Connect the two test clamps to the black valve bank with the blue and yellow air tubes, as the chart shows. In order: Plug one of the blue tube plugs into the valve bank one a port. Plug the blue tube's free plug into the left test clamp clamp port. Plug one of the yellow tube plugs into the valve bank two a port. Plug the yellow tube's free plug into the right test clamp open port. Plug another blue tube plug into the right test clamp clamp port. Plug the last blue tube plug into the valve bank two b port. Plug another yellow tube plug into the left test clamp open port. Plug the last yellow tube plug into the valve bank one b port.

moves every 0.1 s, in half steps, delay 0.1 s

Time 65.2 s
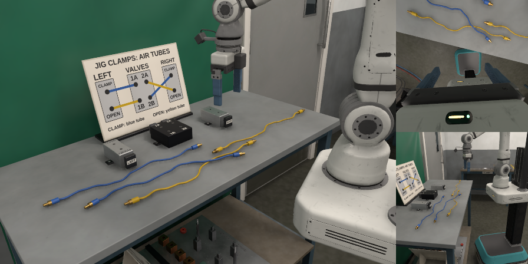C526 R517584475500600500551500586110e599490448

hold
B500500502
B500500509
B500500518
B500500531
R501500498 B500500543
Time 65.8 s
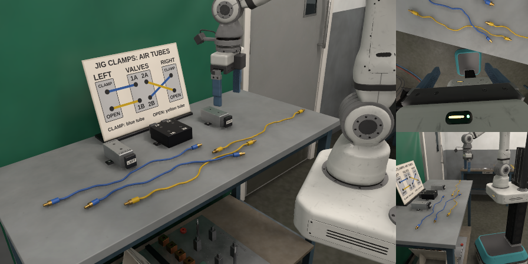C526 R517584473500600500550500587110e599490448

B501500555
R499500497 B501500566
B501500576
B501501587
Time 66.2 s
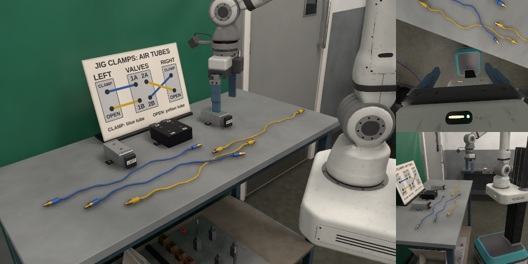C526 R514585462500600500540500592110e598490447

B501501597
B500501607
B501502615
R501500498500498500500 B502504619
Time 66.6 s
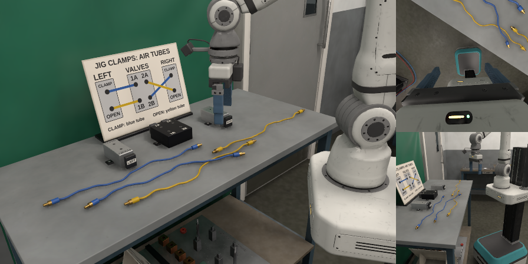C526 R512584444500600500523500597110e598490445

B502504621
B499501621
B499503622
B502508614
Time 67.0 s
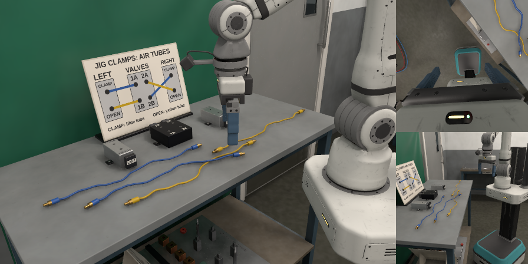C526 R515584419500600500496500600110e597490441

B499504607
R503498508 B498502605
B500507598
B500508592
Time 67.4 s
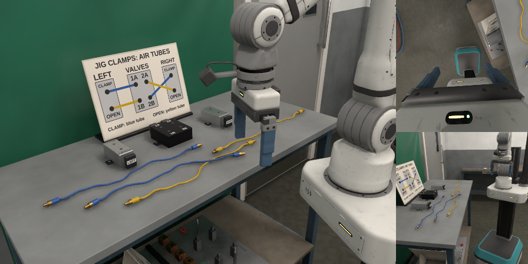C526 R523584395500600499470501596110e597490437

B497504584
B499506581
R498500499 B500509570
B496506559
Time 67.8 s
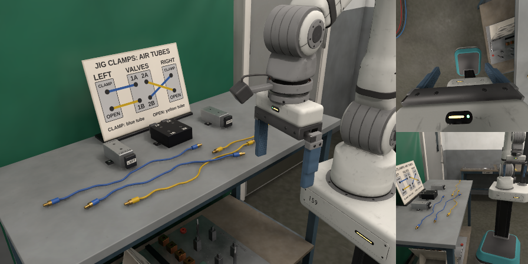C526 R533584376500600500453500588110e597490433

B496506553
B498509541
B498508533
R497500501500502500500 B497507523
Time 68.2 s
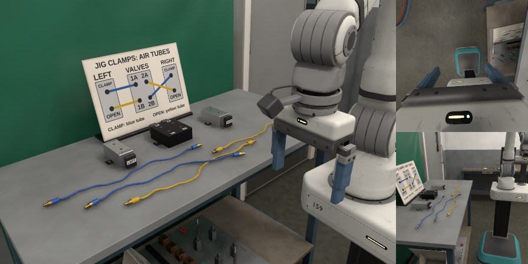C526 R540585368500600500443500582110e598490432

B500508514
B508509509
B519508503
R496502500 B530507494
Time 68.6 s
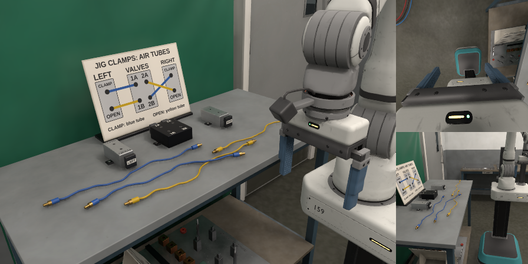C526 R542584364500600500440500580110e598490430

B539505487
B544504485
B546504484
B545503484
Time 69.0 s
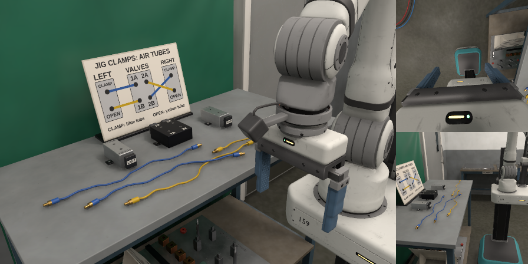C526 R528585352500600500439500580110e586490420

B541503484
B535503484
B526502484
B515502484
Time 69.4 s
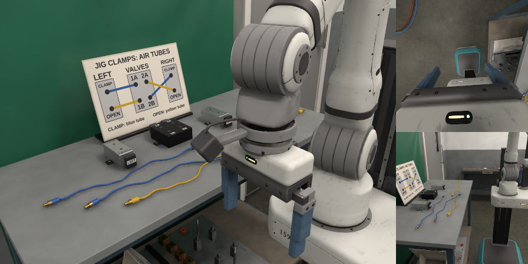C526 R515585342500600500439500580110e572490410

B505502481
B500502472
B499501458
B500501441
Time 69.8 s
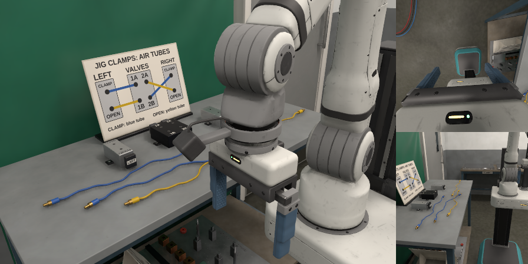C526 R511584344500600500443500582110e569490408

R497500501 B500501426
R499500502 B500501416
B499501413
B498501415
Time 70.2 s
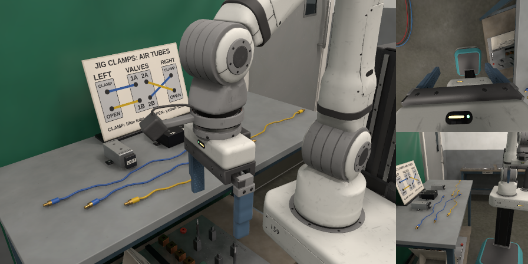C526 R501584355500600500455500589110e567490409

B499500429
B501499450
R498500499 B501499467
B501499480
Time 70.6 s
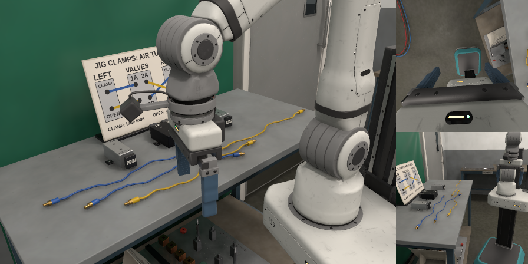C526 R494585366500600500467500594110e567490411

B501499486
R500500500 B501499488
B501499488
B501499487
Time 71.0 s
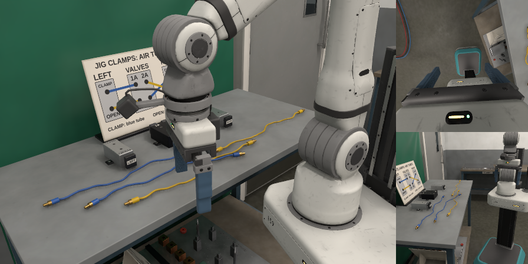C526 R493584368500600500469500595110e567490412

R500500500 B500499486
B500499484
B500499482
B500498480
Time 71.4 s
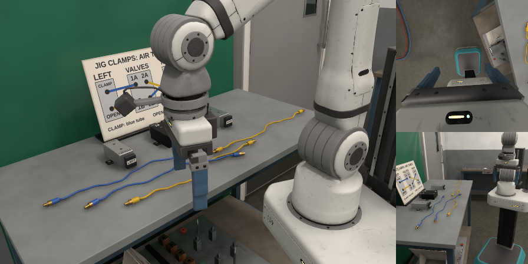C526 R492584370500600500472500596110e567490412

B500498478
B500498477
B500498475
B500498474
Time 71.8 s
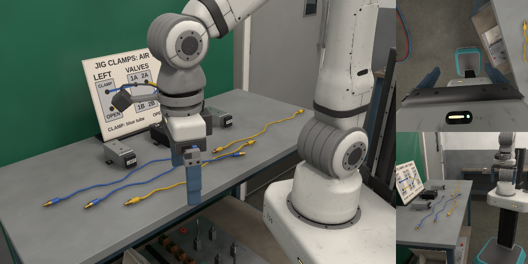C526 R490584373500600500475500597110e566490412

B500498473
B499498472
B500498471
B500498471
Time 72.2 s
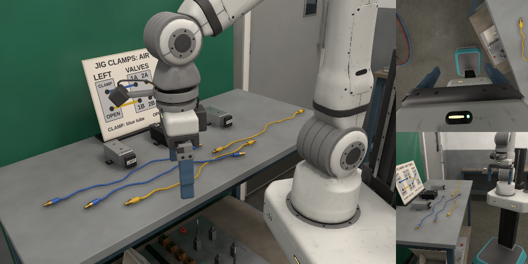C526 R488584378500600500480500598110e566490413

B500498471
B500498471
B500497471
B500497472
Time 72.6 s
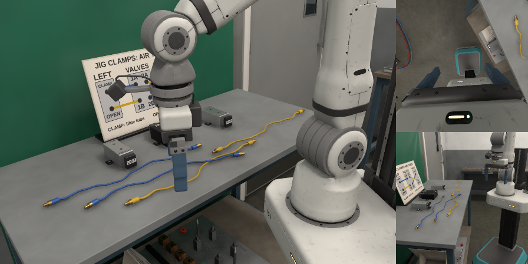C526 R486584383500600500485500599110e566490414

B500497472
B500497472
B500497473
B500497473
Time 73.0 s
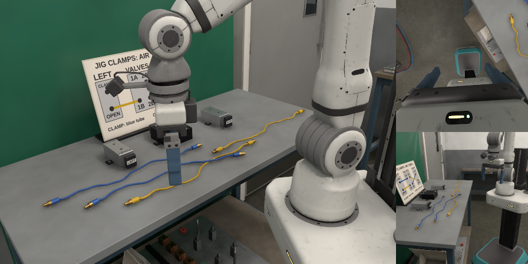C526 R484584387500600500490500600110e566490414

B500497475
B500497476
B501497478
B501497480
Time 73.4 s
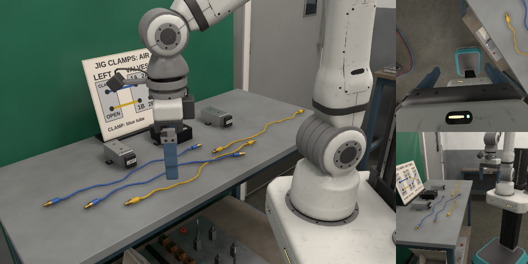C526 R483584392500600500495500600110e566490415

B501497482
B501497483
B501497486
B501497488
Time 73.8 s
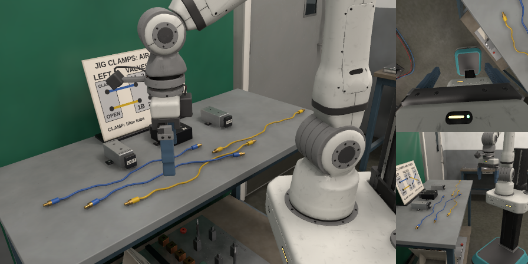C526 R482584394500600500498500600110e566490416

B501497490
hold
hold
hold
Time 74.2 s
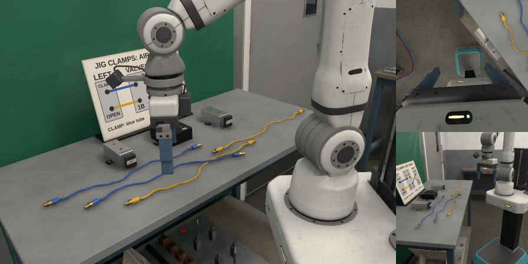C526 R482585396500600500499500600110e566490416

B500500500
hold
hold
hold
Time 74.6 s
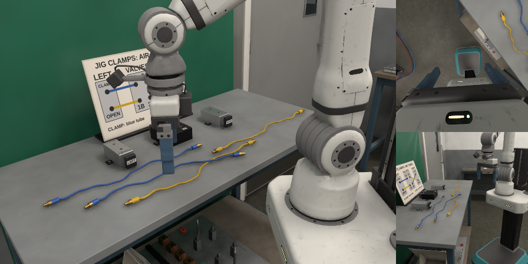C526 R482584396500600500499500600110e566490416

hold
hold
hold
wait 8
R496498511500500500460
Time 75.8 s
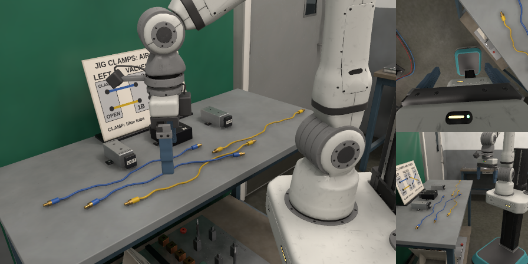C526 R482584396500600500499500600110e566490416

R490496526500500500460
R482494551501496496460
R474494576502494494500
R467490601504488489460
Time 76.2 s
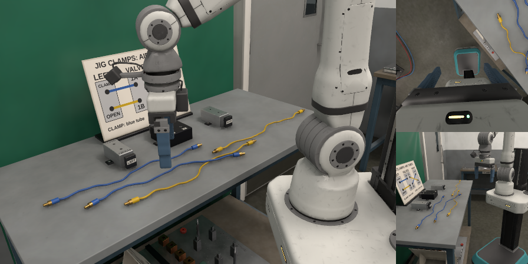C526 R480584401501600500498500600101e565490416

R467488618507482483460
R469488628510478480460
R474488632511476478460
R481486635511476478463
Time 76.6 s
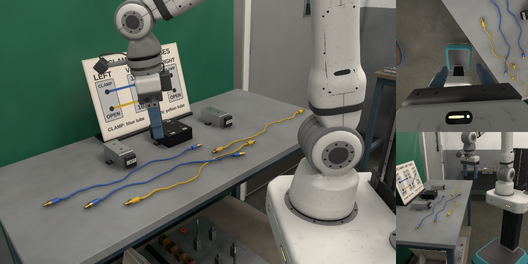C526 R474582425511599504486498599065e554491417

R490486636511476478500
R498486637511476478500
R504486637511476478500
R509486637511476478500
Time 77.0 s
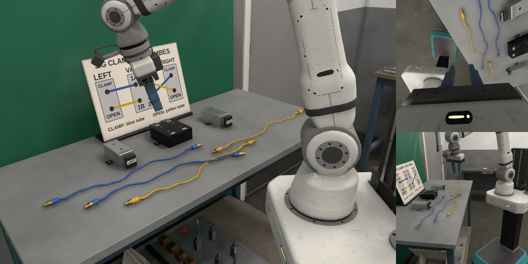C526 R471579453525596513469496595029e542494422

R515486637511476478500
R521486637511476478500
R526486635511476478500
R531484635511476478500
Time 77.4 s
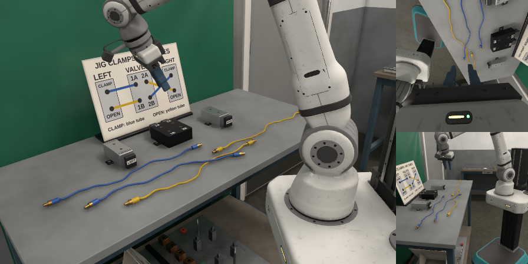C526 R475576482537590523452497588028e534497430

R533484629510478480500
R530488615508484486500
R525490596506490491500
R517492565504494495500
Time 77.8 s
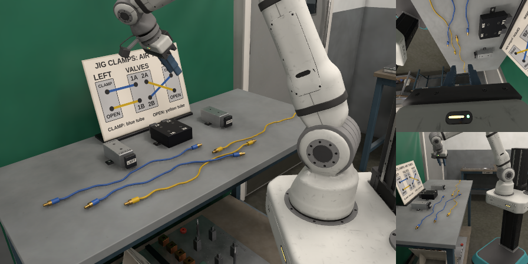C526 R482574508544583533440500580028e531500439

R511496539
R503496519
R500498506
hold
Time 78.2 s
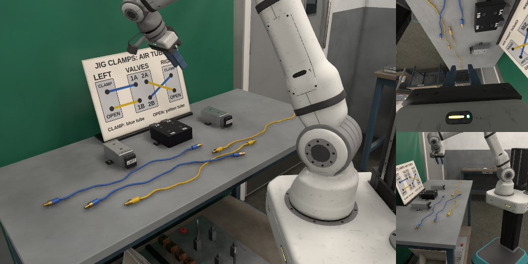C526 R484573518545582536438500578028e530501443

hold
R500502500
R500508500e500508500
R500518500e500518500
R501528498e500530500
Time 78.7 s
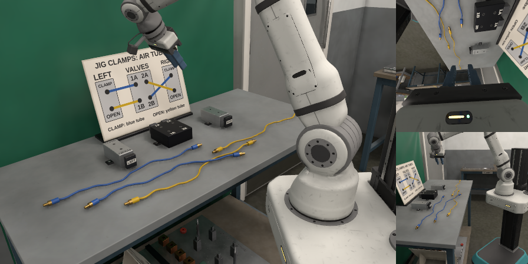C526 R484573518545582536438500578028e530502443

R500536500e500538500
R500542500e500542500
R500550500e497544501
R500552500e497544501
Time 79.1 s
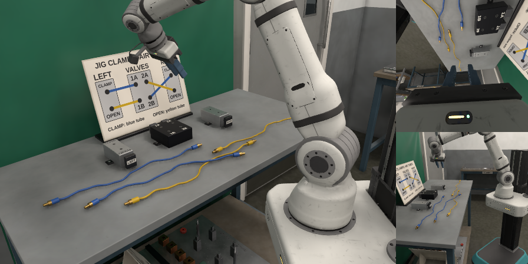C526 R484581518545582536438500578028e530509443

R500546500e499544502
R500542500e500542500
R500542500e500542500
R500542500e500542500
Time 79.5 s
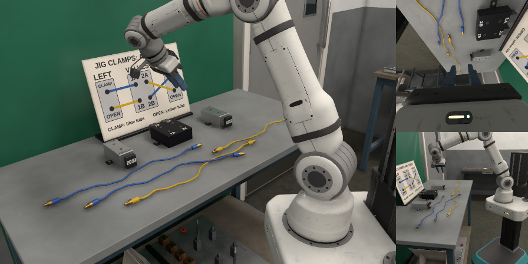C526 R484591518545582536438500578028e530518443

R500540500e500542500
R503540499e500542500
R502540501e500542500
R500542500e500542500
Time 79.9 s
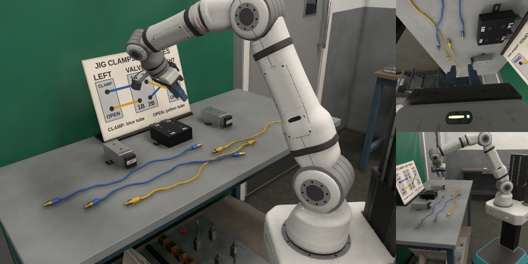C526 R484600518545582536438500578028e530527443

R500542500e500542500
R500544500e500542500
R500540500e500542500
R500540500e500542500
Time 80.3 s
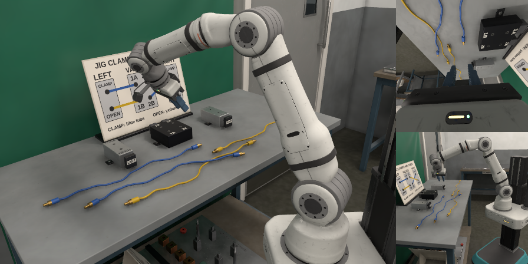C526 R484609518545582536438500578028e530536443

R500538500e500542500
R500540500e500542500
R500544500e500542500
R500542500e500542500
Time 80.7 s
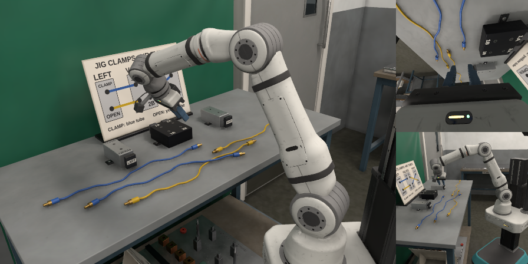C526 R484618518545582536438500578028e530545443

R500540500e500542500
R500542500e500542500
R500542500e500542500
R500540500e500542500
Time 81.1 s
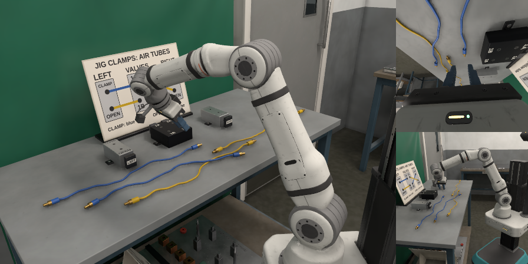C526 R484627518545582536438500578028e530554443

R500536500e501542498
R501530498e503542499
R500520500e503530499
R500510500e500514500
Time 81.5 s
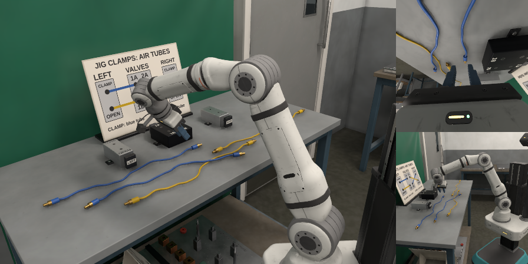C526 R484635518545582536438500578028e530563443

hold
hold
hold
R502502501
R508506507
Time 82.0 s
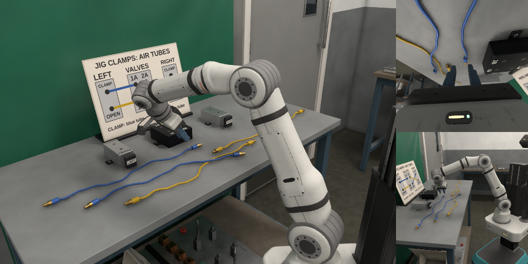C526 R484636518545582536438500578028e530565443

R515512517
R528524533498502499500
R536534544498504499500
R536546546500506500500
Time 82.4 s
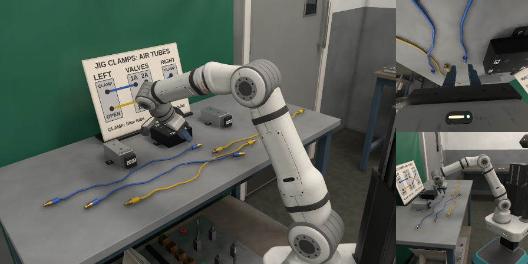C526 R487639521545582535438500579028e531565444

R531552536
R518546520500502500500
R508532507
R500520500
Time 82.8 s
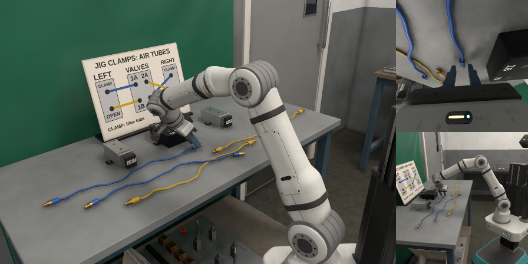C526 R494648529546582534441500581028e530567450

R500510500
hold
hold
R500504500
R500506500500500500472
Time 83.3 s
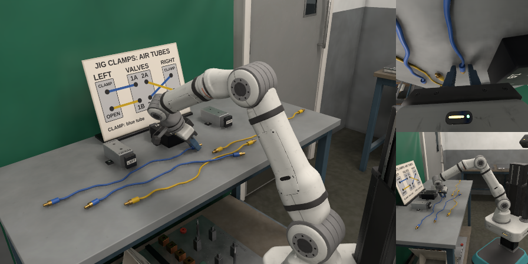C526 R494651529546582534441500581028e529568450

hold
hold
hold
hold
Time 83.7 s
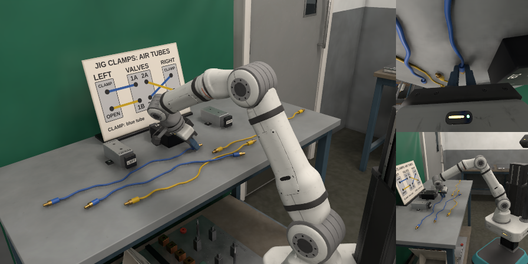C526 R494651529546582534441501581014e529568450

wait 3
R499496502
R499482502
R499452502500502504500
R497432501501506509500
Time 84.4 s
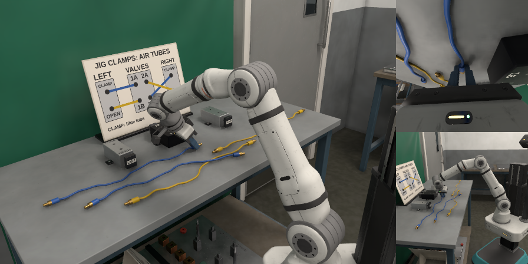C526 R494650529546582534441501581013e530567450

R493436502500516528500
R486452503501528548500
R480460507501536558500
R475466509500536560500
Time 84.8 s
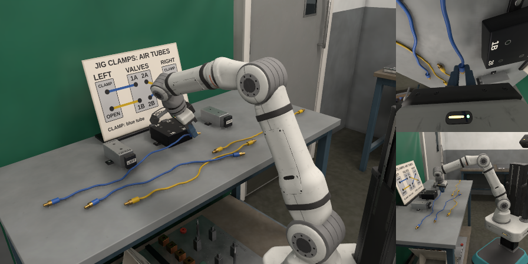C526 R492637530533590530452489587013e536564447

R469470514500536560500
R467472519500536560500
R463476524500536560500
R460482525500536560500
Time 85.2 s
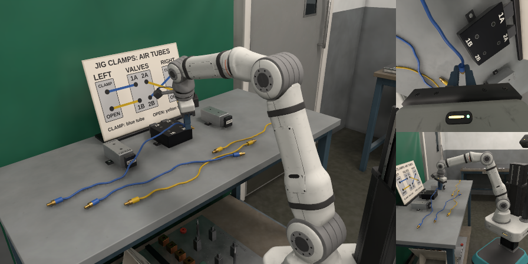C526 R486631532499597526485475596013e543561445

R459486527502536561500
R459490529503536559500
R459492529500534560500
R459492529500534560500
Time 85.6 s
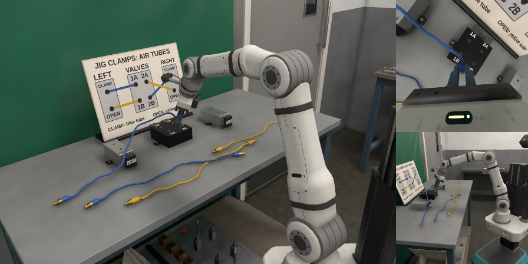C526 R477628538466588532522475594013e548559443

R460494531502536561500
R460498530501534558500
R462506532501528548500
R463514535502522533500
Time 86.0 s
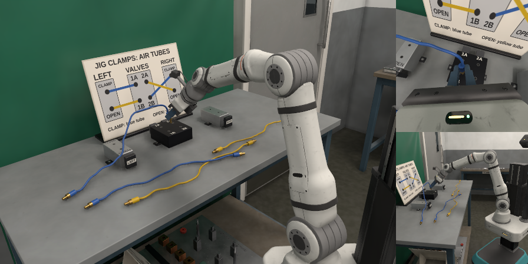C526 R469626545441567544553491584013e550559443

R468518526502512518500
R476514516
R488506508
hold
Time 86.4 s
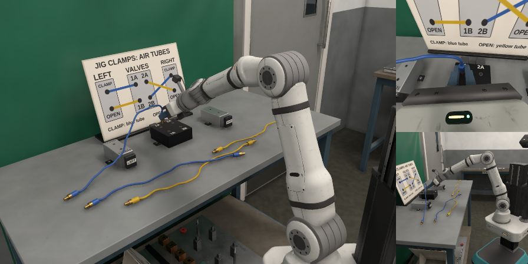C526 R462629551436557551562500578013e546561448

R501500498
hold
hold
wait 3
R495504502
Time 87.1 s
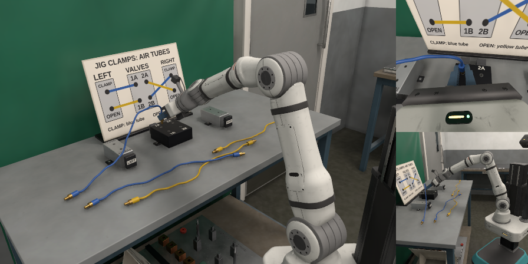C526 R462629551436557551562499579013e546561448

R492506503
R491508505499502502500
R494508504
R497510503
